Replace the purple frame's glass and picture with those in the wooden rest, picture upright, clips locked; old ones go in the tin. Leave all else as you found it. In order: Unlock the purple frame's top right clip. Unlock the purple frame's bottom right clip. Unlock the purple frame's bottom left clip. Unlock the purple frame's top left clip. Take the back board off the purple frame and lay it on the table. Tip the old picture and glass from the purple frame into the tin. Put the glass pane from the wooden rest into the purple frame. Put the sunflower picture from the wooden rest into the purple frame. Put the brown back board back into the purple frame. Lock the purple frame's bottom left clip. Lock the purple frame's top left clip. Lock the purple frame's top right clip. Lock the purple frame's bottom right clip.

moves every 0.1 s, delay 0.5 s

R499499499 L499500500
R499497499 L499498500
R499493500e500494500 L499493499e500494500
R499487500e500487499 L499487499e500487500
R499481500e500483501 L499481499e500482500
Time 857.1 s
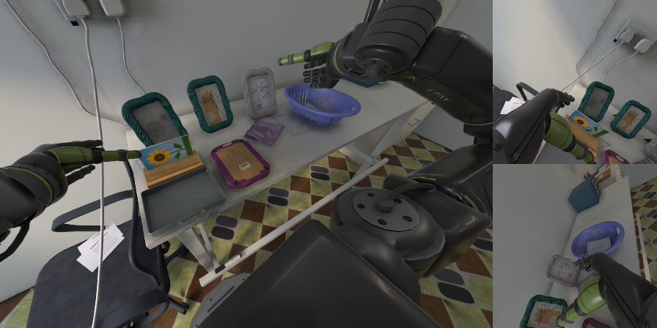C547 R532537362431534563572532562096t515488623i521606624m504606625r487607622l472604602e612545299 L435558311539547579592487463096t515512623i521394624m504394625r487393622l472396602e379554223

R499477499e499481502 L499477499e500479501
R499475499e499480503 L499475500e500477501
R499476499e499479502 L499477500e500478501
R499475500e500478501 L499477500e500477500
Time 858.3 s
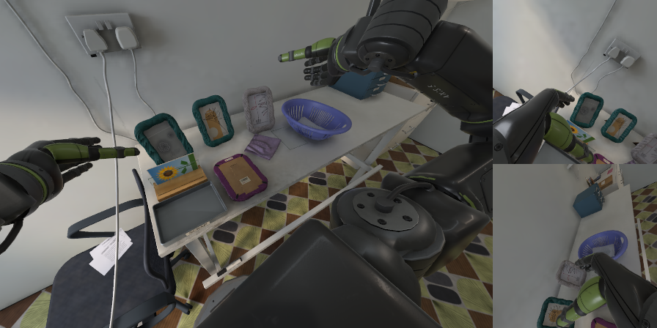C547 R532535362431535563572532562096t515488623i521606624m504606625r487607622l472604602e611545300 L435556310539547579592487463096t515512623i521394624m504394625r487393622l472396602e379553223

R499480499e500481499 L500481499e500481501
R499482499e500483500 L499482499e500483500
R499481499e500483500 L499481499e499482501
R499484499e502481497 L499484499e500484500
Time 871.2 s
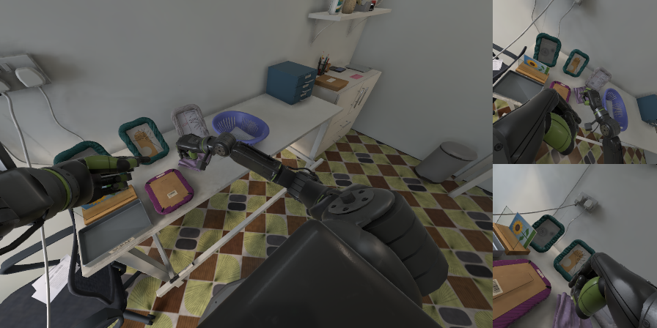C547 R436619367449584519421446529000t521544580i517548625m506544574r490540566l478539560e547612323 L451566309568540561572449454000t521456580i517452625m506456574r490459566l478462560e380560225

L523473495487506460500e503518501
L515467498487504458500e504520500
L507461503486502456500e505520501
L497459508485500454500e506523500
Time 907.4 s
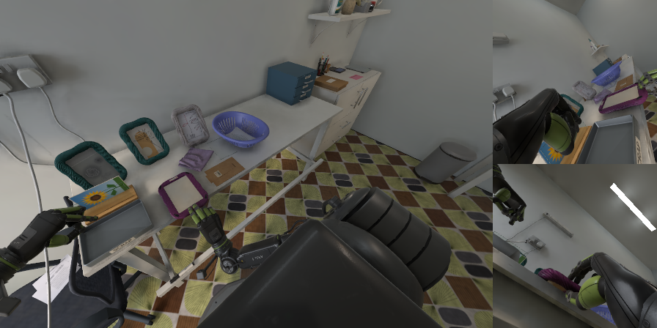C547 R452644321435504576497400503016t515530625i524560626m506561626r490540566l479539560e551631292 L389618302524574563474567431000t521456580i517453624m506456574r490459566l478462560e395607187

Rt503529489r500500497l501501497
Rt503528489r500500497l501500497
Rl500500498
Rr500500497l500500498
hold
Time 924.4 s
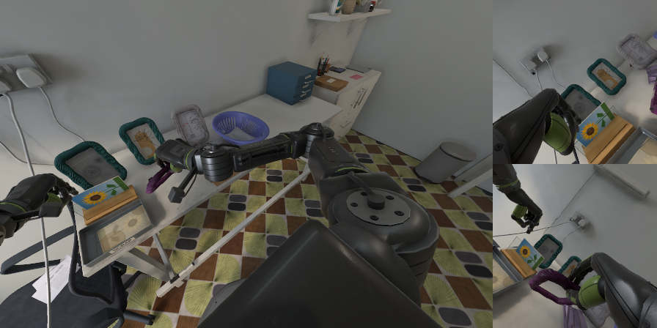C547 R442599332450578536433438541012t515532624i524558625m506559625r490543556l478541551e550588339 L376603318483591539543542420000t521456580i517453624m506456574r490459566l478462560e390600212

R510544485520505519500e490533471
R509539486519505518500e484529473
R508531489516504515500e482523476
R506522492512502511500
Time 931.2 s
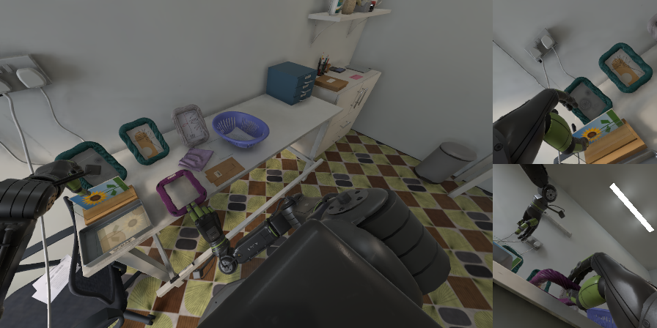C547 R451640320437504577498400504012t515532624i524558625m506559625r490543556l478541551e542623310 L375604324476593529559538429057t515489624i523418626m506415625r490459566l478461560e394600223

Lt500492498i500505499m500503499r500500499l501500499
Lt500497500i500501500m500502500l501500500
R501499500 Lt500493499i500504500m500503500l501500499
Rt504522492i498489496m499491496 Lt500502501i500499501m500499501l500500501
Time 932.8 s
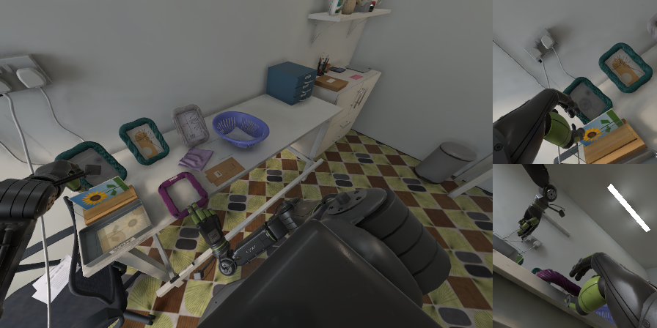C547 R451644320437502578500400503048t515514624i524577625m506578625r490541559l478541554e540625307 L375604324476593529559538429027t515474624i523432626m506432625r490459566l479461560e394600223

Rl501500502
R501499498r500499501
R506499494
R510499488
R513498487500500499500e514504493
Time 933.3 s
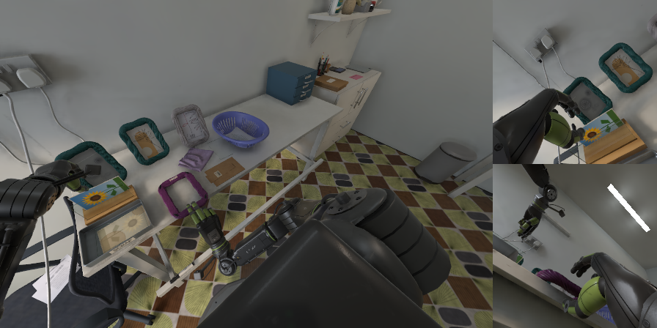C547 R451644320437502578500400503053t515513624i524580626m506581625r490541565l478540558e540625307 L375604324476593529559538429027t515474624i523432626m506432625r490459566l479461560e394600223

R513494489498500498500e520501496 L501500499499500500500
R514483499492499493500e529491511 L500504499496500497500
R514472509485498487500e538479525 L500508501494500495500
R512467522481495481500 L499511502493500494500
R509468531480492478500 L500512501492500493500
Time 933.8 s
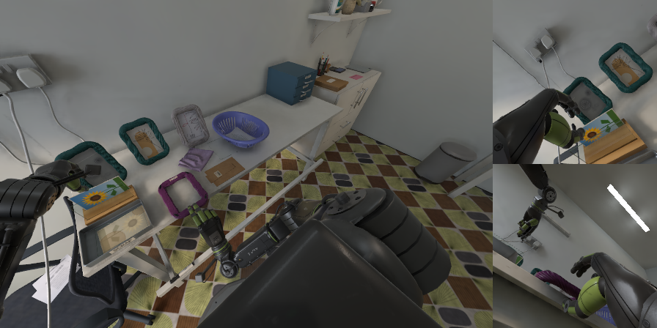C547 R454644317437503578500400503053t515513624i524580626m506581625r490540566l479540559e543626305 L375604324476593529559538429027t515474624i523432626m506432625r490459566l479461560e394600223

R505473535480490476500 L500512500492500493500
R501479538480488476500e529443537 L499510501492500494500
R499484536482488478500e520443532 L499506500495500496500
R499486534483489480500 L500502499
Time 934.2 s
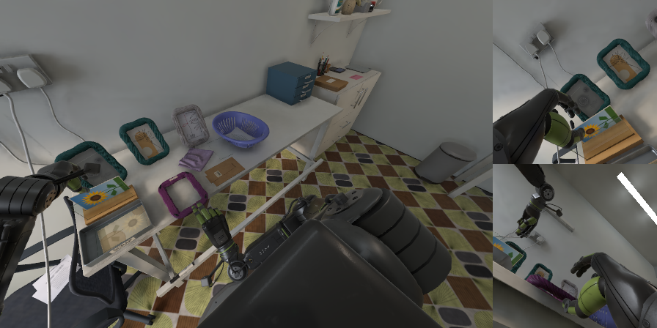C547 R460637318438525574484403519053t515513624i524580626m506581625r490540566l479540559e559617314 L375607325481595523561530426027t515474624i523432626m506432625r490459566l479461560e394599225

R499488531484490481500
R499489528486491483500 L500498498500500500500
R499490525487492484500
R498492523488493485500 L500499499
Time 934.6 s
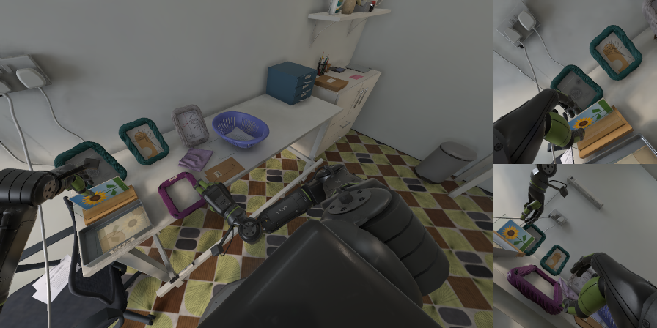C547 R461628333444565551448424539052t515513624i524580626m506581625r490540566l479540559e571594329 L375612324490599512563515424027t515474624i523432626m506432625r490459566l479461560e394597229

R498492520490494488500
R499494514492495491500
R500496507495497495500
hold
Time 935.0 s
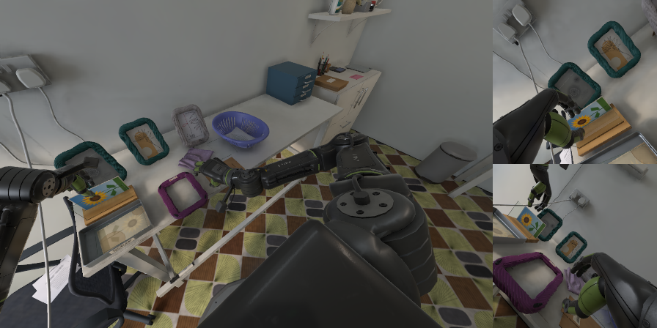C547 R461625346460587528424451543052t515513624i524580626m506581625r490540566l479540560e574576336 L375613324491599511563514423027t515474624i523432626m506432625r490459566l479461560e394597228

R500499498
hold
L500499499
hold
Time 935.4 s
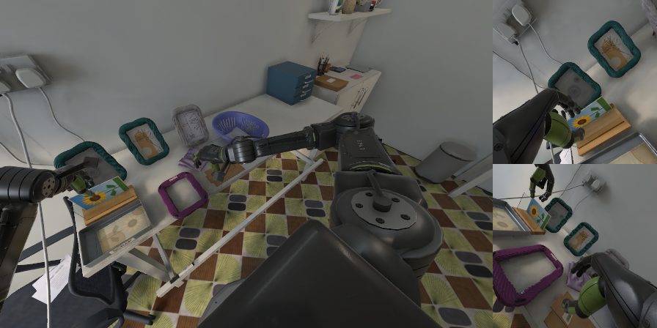C547 R461622353473595513414470541052t515513624i524580626m506581625r490540566l479540560e571568339 L375613324491599511563514423027t515474624i523432626m506432625r490459566l479461560e394597228

R500499498
hold
R500499498
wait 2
Rt500500501i500502500m500499500
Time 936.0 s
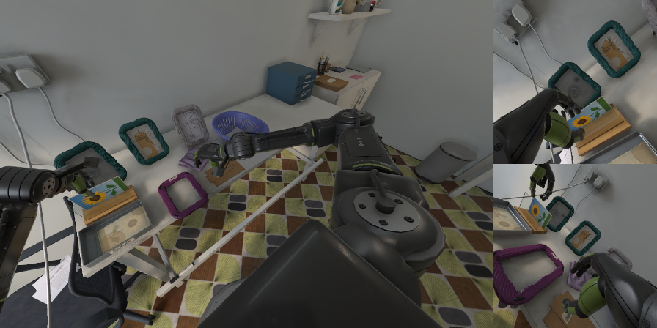C547 R461622353473596512414471541052t515513624i524580626m506581625r490540566l479540560e571568339 L375613324491599511563514423027t515474624i523432626m506432625r490459566l479461560e394597228

Rt500494501i498508501m499490497
Rt500485501i495517500m499471479
Rt500479499i493521498m499465460
Rt500481498i494517497m500476456
Rm500492475
Ri498503499m501499489
Rm501500495
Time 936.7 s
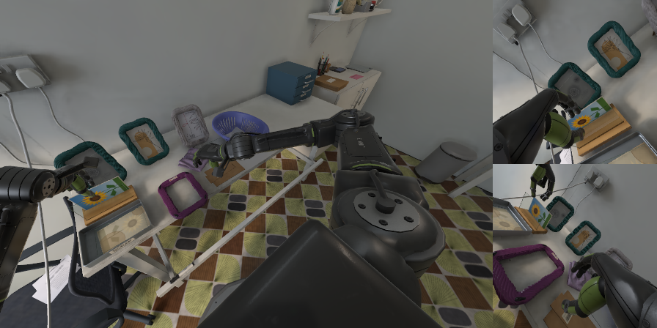C547 R461623353473596512414471541056t515507625i522589627m506567619r490540566l479540560e571568339 L375613324491599511563514423027t515474624i523432626m506432625r490459566l479461560e394597228

Rm501500496
hold
hold
hold
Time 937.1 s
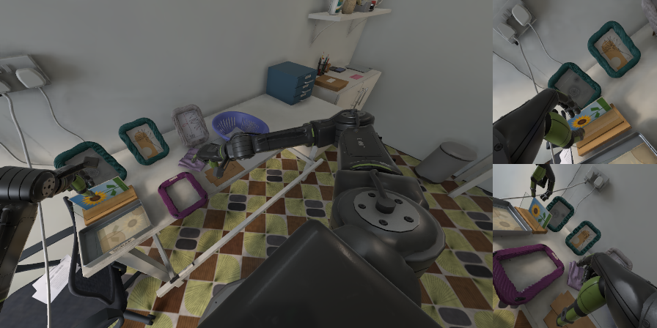C547 R461623353473596512414471541072t515488623i516606624m505544578r490540566l479540560e571568339 L375613324491599511563514423027t515474624i523432626m506432625r490459566l479461560e394597228

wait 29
Rt500503501i500494502 L501505499498499498500
Rt500511501i500482497 L501510498496498497500
Rt500511501i500483497 L501513499496499497500
Rt500512500i500488492 L500514499
Rt500509496i500495493 L500514498
Rt500511489i500495492 L500512498
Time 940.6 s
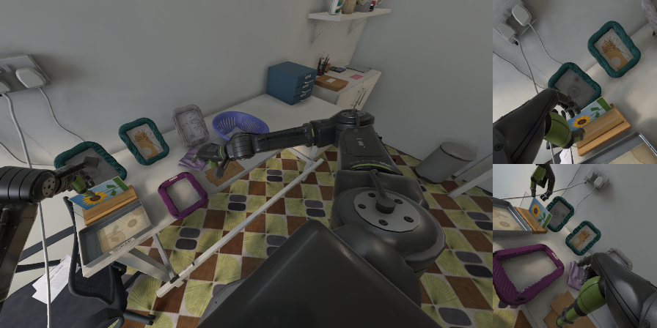C547 R461623353473596512414471541072t515488623i515605624m506544574r490540566l479540560e571568339 L375613324491599511563514424027t515474624i523432626m506432625r490459566l479461560e394597229

Rt500508489i500496493 L500507498
Rt500502494
Rt500503496i499500500 L500499499
Rt500504498i500496499m500500499l500500499
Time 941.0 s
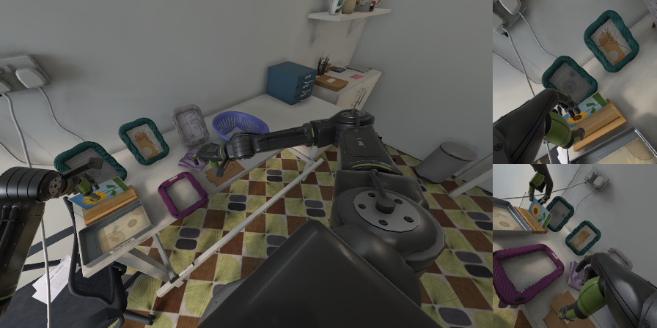C547 R461623353473596512414471541048t515502624i515585619m506544574r490540566l479540560e571568339 L376619324495600506564508424027t515474624i523432626m506432625r490459566l479461560e395599229

Rt500502496i500500499m499500500l500499500 Lt500494500i500506500m500504501
Rt500502501i501497499m500500499
Rt500499498i500502500m500500501 Li500506500m500504500
Lt500495500i500506500m500506500
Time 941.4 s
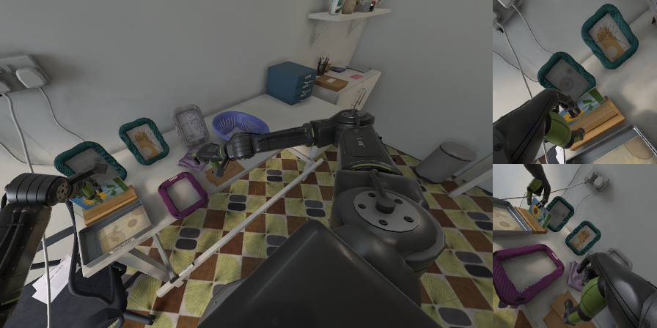C547 R461623353473596512414471541037t515511614i516581611m506544574r490540566l479540560e571568339 L376622324495600506564508424027t515474624i523432626m506432625r490459566l479461560e396600229

Lt500496500i500506500m500506500
Lt500495500i500506500m500505500
Lt500495500i500507500m500506500
L500499499t500495500i500506500m500506500
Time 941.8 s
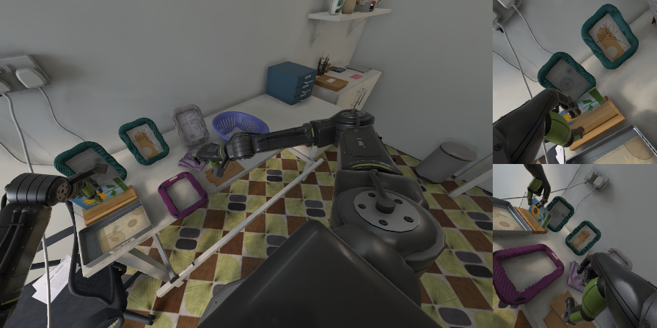C547 R461623353473596512414471541032t515514612i516579611m506544574r490540566l479539559e571568339 L376622324495600506564508424018t515469625i523437626m506435626r490459566l479461560e396600229

Lt500495500i500505499m500506500
Lt500495500m500505500
Lt500496498i499504498m500501498r500500499l500500499
Lt501492497i498506498m500502498r500500497l500500497
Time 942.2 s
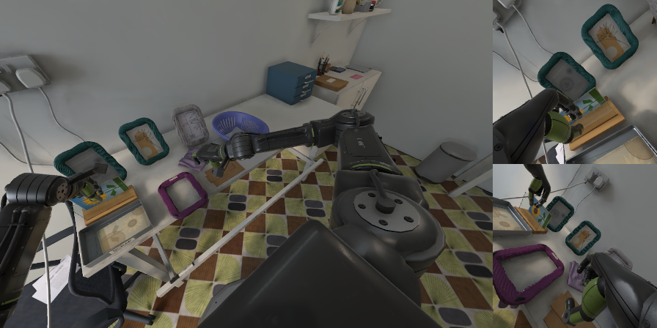C547 R461623353473596512414471541034t515513610i515580611m506544575r490540566l479539560e571568339 L376622324495600506564508424007t515464625i524444626m506441626r490459566l479461560e396600229

L500499499t501488495i498508497m500504497l501500497
Lr500500497
L499498499i498508497r500500497l501499497
L499498500m499504498
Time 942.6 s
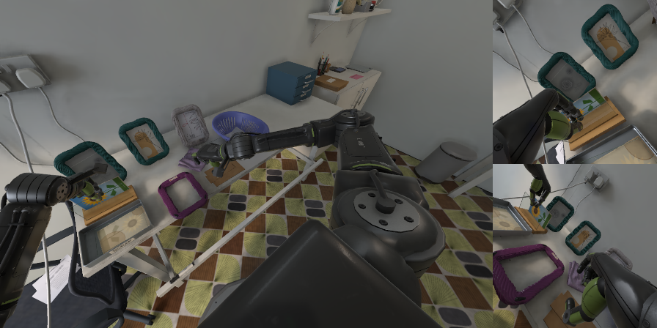C547 R461623353473596512414471541034t515513610i515580611m506544575r490540566l479539560e571568339 L376622324495600506564508424000t515461625i524448626m506447626r490459566l479461560e396600229

Lr500500497
Lr500500497l500500498
L500499499
Lr500499497l500499498
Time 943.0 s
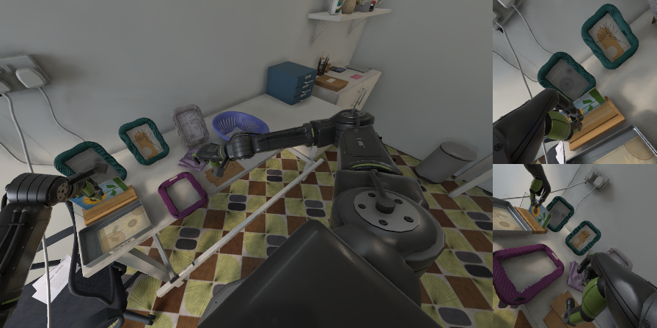C547 R461623353473596512414471541034t515513610i515580611m506544575r490540566l479539560e571568339 L376622324495600506564508424000t515460624i524449626m507448625r490460562l479461557e396600229

hold
hold
L500492499r500499498l500499498
L500485499
L501481499
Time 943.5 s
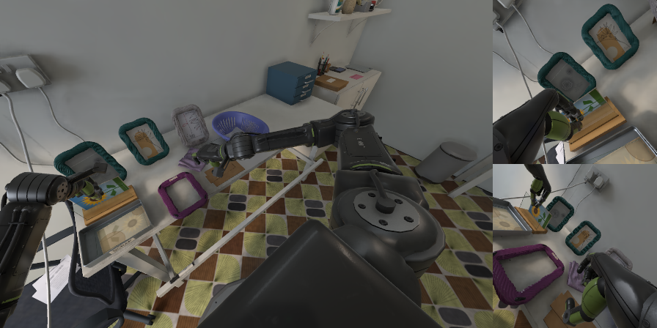C547 R461623353473596512414471541034t515513610i515580611m506544575r490540566l479539560e571568339 L375622324495600506564508424000t515460624i524449626m506448625r490459558l478459553e396600229

L504483497500502500500
L514483493500508500500
L525483489500515500500
L532485487501520500500
L536486488502522500500
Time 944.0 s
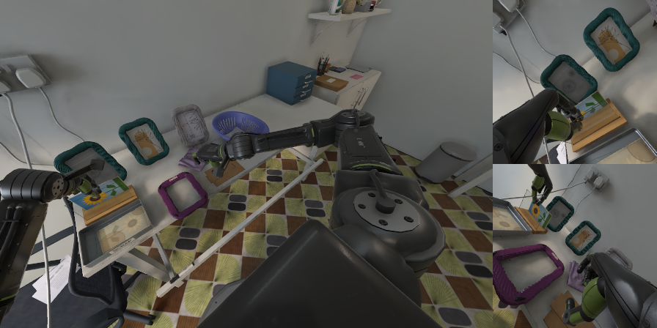C547 R461623353473596512414471541034t515513610i515580611m506544575r490540566l479539560e571568339 L375617324495600506564508424000t515460624i524449626m506447625r490458556l478458551e395598230

L537490493504524499500
L537494499507526499500
L536499504511527499500
L535503509514529498500
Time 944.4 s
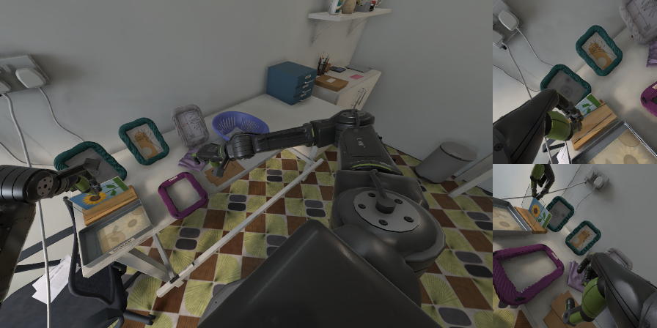C547 R461623353473596512414471541034t515513610i515580611m506544575r490540566l479539560e571568339 L385611321496600508548509413000t515460624i524449626m506447625r490458556l478458551e393598226

L534504512515529497500
L534505513516529497500
L534506514516529497500
L533506515516529498500
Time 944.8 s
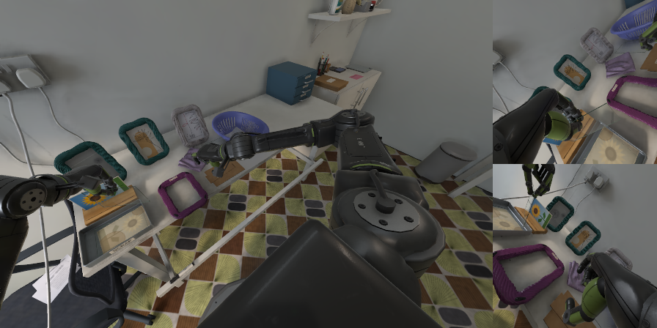C547 R461623353473596512414471541034t515513610i515580611m506544575r490540566l479539560e571568339 L401608321501598518513518403000t515460624i524449626m506447625r490458556l478458551e393601221

L533505515517529498500
L532505514516528497500
L527505512514525498500
L523503510512521499500
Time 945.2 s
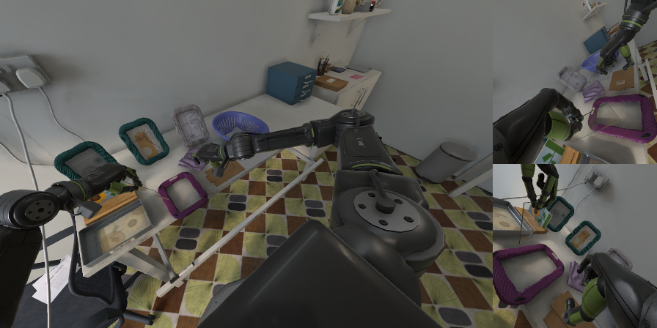C547 R461623353473596512414471541034t515513610i515580611m506544575r490540566l479539560e571568339 L417611328516592536472539412000t515460624i524449626m506447625r490458556l478458551e396605220

L516502507508514499500
L509500503505508499500
L504499500
Lt502488496m500504499r499499500
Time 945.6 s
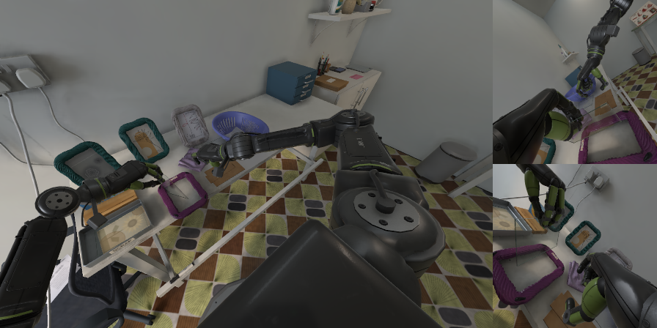C547 R461623353473596512414471541034t515513610i515580611m506544575r490540566l479539560e570568339 L431613334536582545442557442000t515460624i524449626m506447625r490458556l478458551e403608229

L500499499
hold
hold
hold
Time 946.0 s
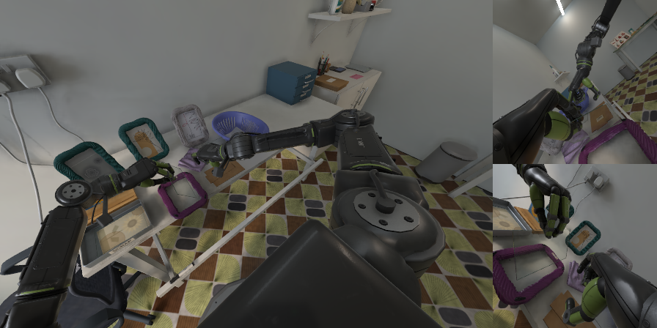C547 R461623353473596512414471541034t515513610i515580611m506544575r490540566l479539560e570568339 L436614336544577546436562456000t515460624i524449626m506447625r490458556l478458551e407608234

hold
hold
hold
L499499498
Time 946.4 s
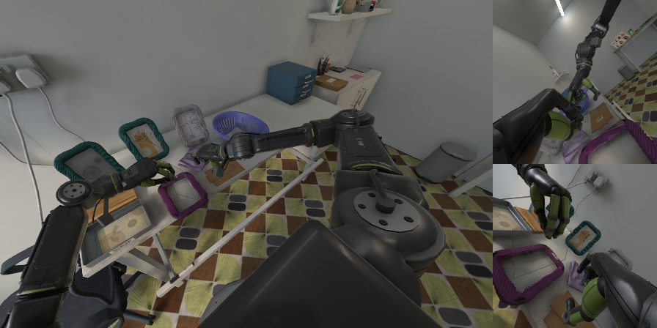C547 R461623353473596512414471541034t515513610i515580611m506544575r490540566l479539560e570568339 L436614337544578546436562456000t515460624i524449626m506447626r490457556l478458551e407608234

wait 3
L499504499502498497500
L497508499503496493500
L497513500505494489500t503488496m499505497
L496515501506493487500
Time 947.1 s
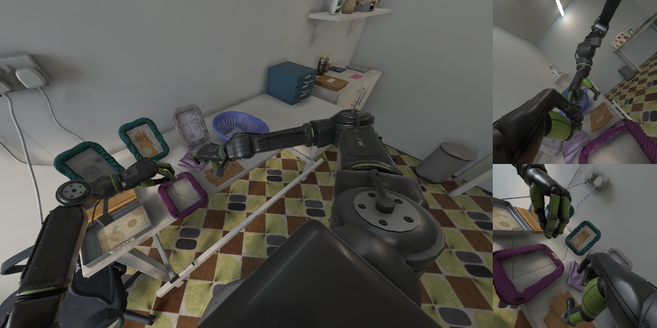C547 R461623353473596512414471541034t515513610i515580611m506544575r490540566l479539560e570568339 L436614337544578546436562456000t515460624i524449626m506447626r489457556l478458551e407609234

L496516499506494489500
L496514498505496491500
L497513497505499493500
L497510497505500495500
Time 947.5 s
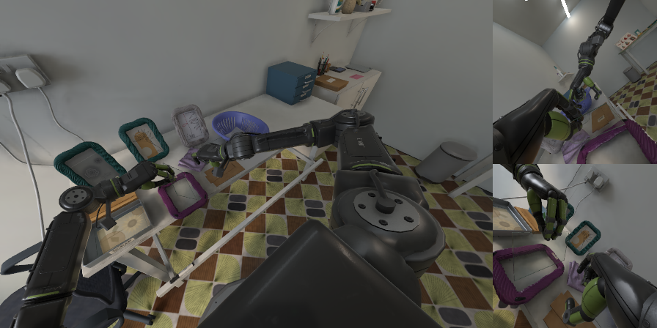C547 R461623353473596512414471541034t515513610i515580611m506544575r490540566l479539560e570568339 L435617337548571552445570455000t515460624i524449626m506447626r489457556l478458551e411613232

L499507496503500496500
L500504495502500497500
L501502496
L501502497499500499500
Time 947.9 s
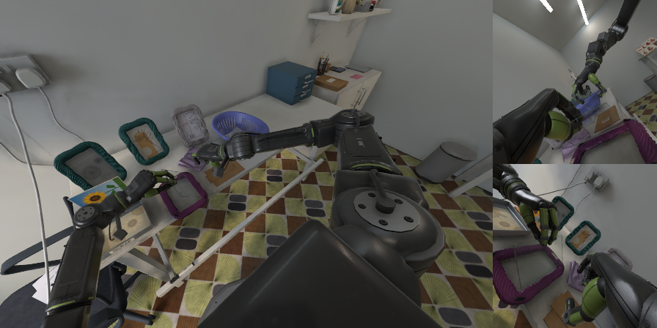C547 R461623353473596512414471541034t515513610i515580611m506544575r490540566l479539560e570568339 L434623337554559559458581458000t515460624i524449626m506447625r489457556l478458551e417619230

L500503498496500497500
L498504500495501497500
L498505501494501500500
L498506500493501504500
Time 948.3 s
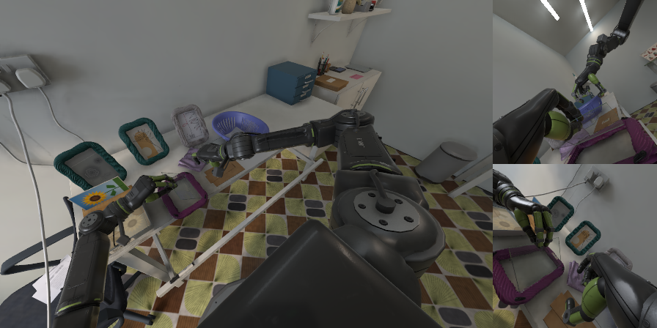C547 R461623353473596512414471541034t515513610i515580611m506544575r490540566l479539560e570568339 L434626336557554562462584461000t515460624i524449626m506447625r489457556l478458551e420620229

L497509498492500507500
L496511497492500509500
L497511496493500509500
L498508497494500507500
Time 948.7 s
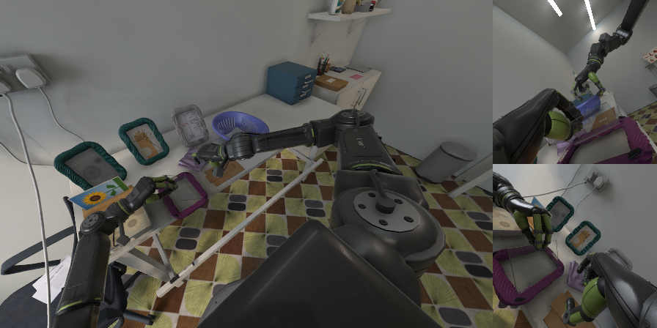C547 R461623353473596512414471541034t515513610i515580611m506544575r490540566l479539560e570568339 L433628336559557557464582456000t515460624i524449626m506447625r489457556l478458551e419619230

L499505498497500504500
hold
hold
hold
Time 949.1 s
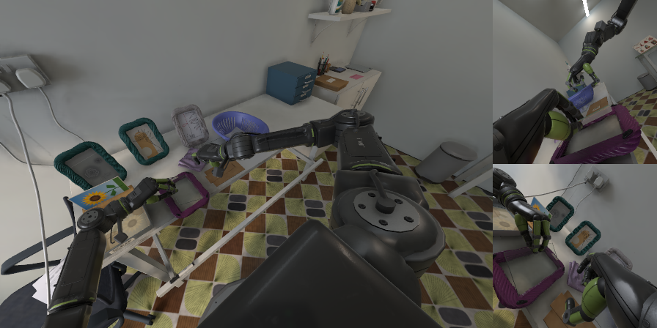C547 R461623353473596512414471541034t515513610i515580611m506544575r490540566l479539560e570568339 L432634336552570550454571447000t515461625i524449626m506447625r489457556l478458551e415617230

L501500500497500504500t501493498i499503499m500502499
L502499501494500507500t500499500i500501500m500501500
L503498502491500510500t500502500i500498500m500498500
L504498502490500511500t500503499i500496500m500496500
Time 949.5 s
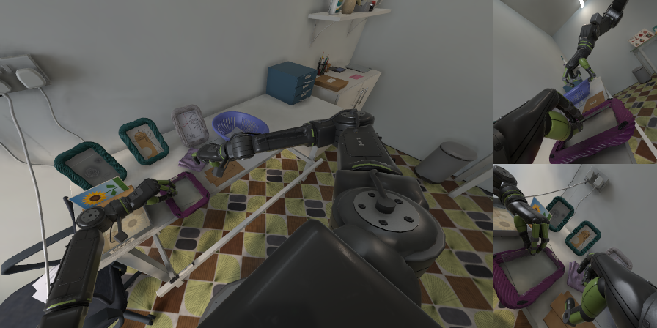C547 R461623353473596512414471541034t515513610i515580611m506544575r490540566l479539560e570568339 L431635335549573548452569445000t515462625i524449626m506447625r489457556l478458551e414617230

L504498502490500512500t500507499i500487499m500489500r500501502l500501501e486485508
L504498502491500512500t500505498i501483498m500491500r501503503l501503503
L503498502492500510500i500486497r500502506l500501504
L502498501493500508500t500500499i500495499r500501504l500501503
L500499499t500499500i500501501r500500503l501501506
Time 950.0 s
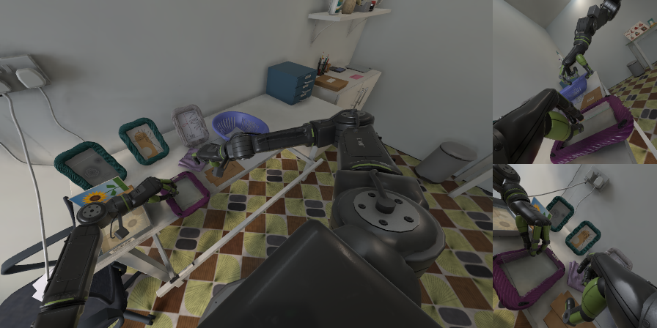C547 R461623353473596512414471541034t515513610i515580611m506544575r490540566l479539560e570568339 L432635336541582540445557439004t515467626i524449626m506446625r489457556l478458551e411613231

L498500497r500500502
L496501495i500502501r500500502
L496500495r500500502
L495500495t500498500r500500502
